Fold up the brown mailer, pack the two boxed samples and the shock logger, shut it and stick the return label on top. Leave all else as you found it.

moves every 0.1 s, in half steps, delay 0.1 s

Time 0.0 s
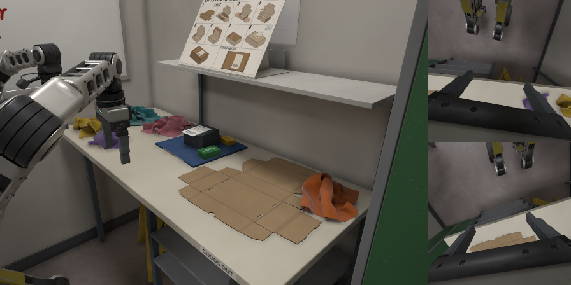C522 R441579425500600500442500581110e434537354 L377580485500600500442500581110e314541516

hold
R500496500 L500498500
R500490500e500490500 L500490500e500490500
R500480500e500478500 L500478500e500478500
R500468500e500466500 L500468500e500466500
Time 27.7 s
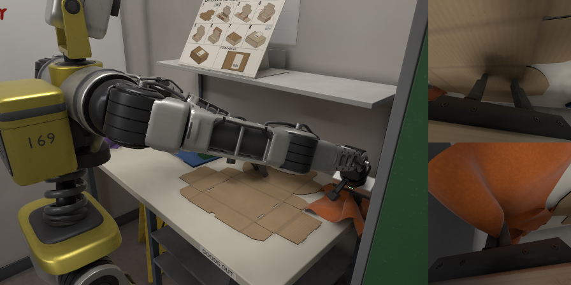C522 R612631447537586536430500571002e540558384 L547634502544588520459500591050e458555492

R512502497495504496500 L493520504
R522500493492506491500
R528498491491508489500
R530500490490508492500 L493522504
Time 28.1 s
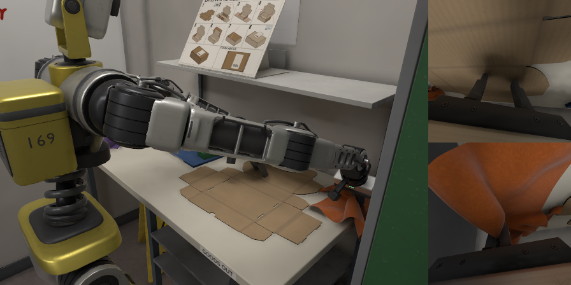C522 R616630445543585531433507574002e540558387 L547634502544588520459500591050e458555492

R527500494490508492500
R524500494492508491500
R515500497494506494500
R506502498496502498500
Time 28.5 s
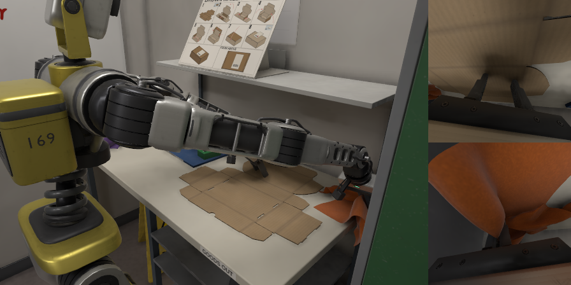C522 R620630444548584524437514577002e537559394 L547634502544588520459500591050e458555492

hold
R503502501
hold
hold
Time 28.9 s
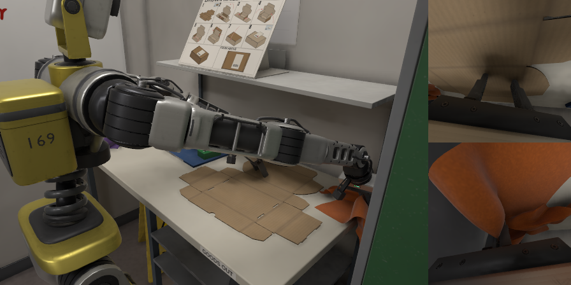C522 R620629444549584523437515577002e537559394 L547634502544588520459500591050e458555491

hold
hold
hold
hold
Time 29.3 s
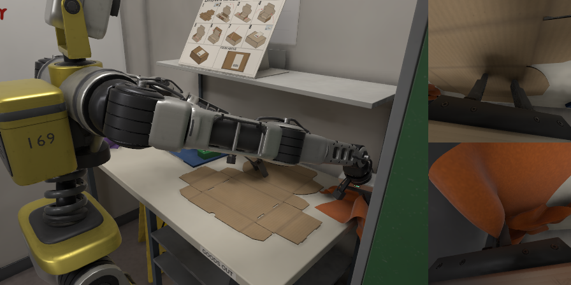C522 R620629444549584523437515577002e537559394 L547634502544588520459500591050e458555491

L479518490
L464516474499500503500e486478530
L454516466498502504500e485472531
L451516465
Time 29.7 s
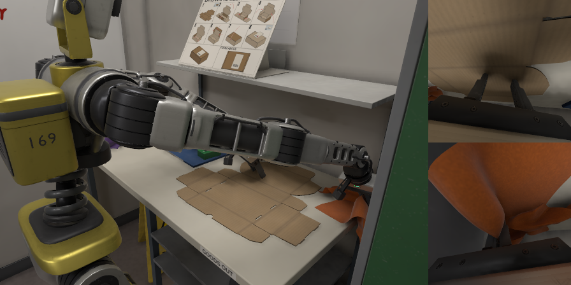C522 R620630444549584523437515576002e537559394 L542634498545587520459500591050e455551497

L450516468
L453516471498502504500
L453516476
L453516478
